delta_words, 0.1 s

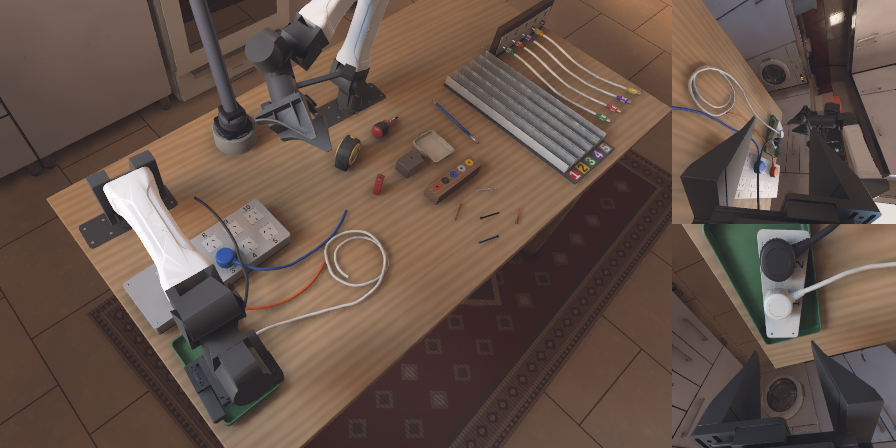R -119 861 255, 11 98 -17, 82 0 57, 68. L 18 731 649, 28 26 -92, -41 -84 -36, 71. Camera 1761, 5 84 54, 100 -6 0

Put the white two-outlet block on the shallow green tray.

R left 2 up 26 away 4 tipnear 2 tipright 2 L right 0 tipaway 0
